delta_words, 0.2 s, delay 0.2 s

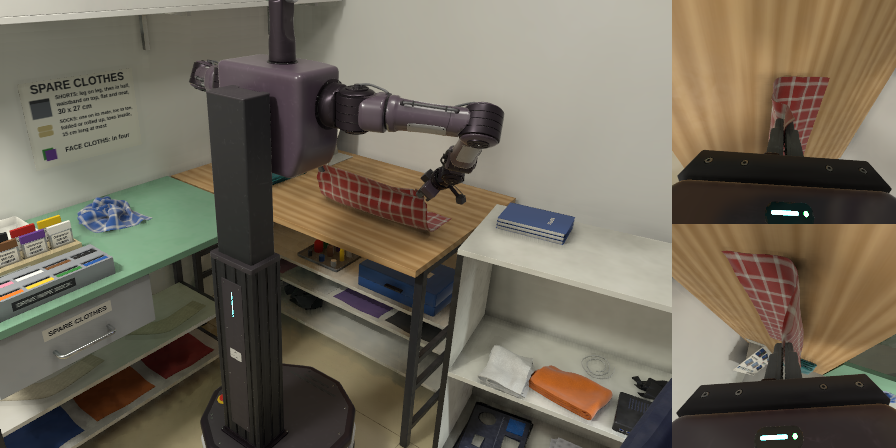R 295 702 1706, -32 64 70, -62 42 -66, 3. L -37 715 1967, 42 89 20, 56 -43 71, 2. Base. Camera 1661, 1 43 90, 100 -2 0

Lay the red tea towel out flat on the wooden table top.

R left 22 down 36 near 28 cw 2 open 3 L left 22 down 34 near 28 tipaway 0 close 2 B500500500
